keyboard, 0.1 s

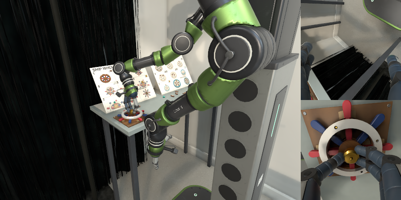R -119 378 857, -2 100 3, -67 -3 75, 16, tips 0 -18 145, 12 15 146, -12 15 146. L 36 487 631, 22 72 66, -41 68 -61, 126, tips 0 75 145, 12 -74 147, -12 -74 147. Base. Camera 1225, -1 35 94, 100 4 0

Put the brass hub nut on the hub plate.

R> e12 x15
